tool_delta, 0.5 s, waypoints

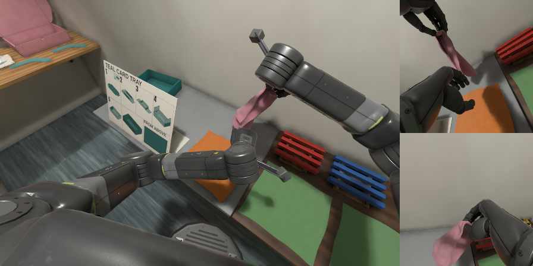R 235 340 454, -7 90 43, 90 -13 42, 0, tips 11 46 121, 17 59 126, 3 59 126, -13 52 122, -28 54 110. L 151 489 307, 3 96 28, -38 27 -88, 40, tips 15 -19 124, 21 -74 125, 4 -75 125, -13 -75 121, -27 -76 109. Base. Head 14 52. Camera 1442, 0 79 61, 100 0 0

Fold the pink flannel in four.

R499500499500500499501t508523488i502480492m502489495r500500500l501501500 L501500500500500500499t500500500i500500500m500500500r500501500l500500500 B500500500 E501500
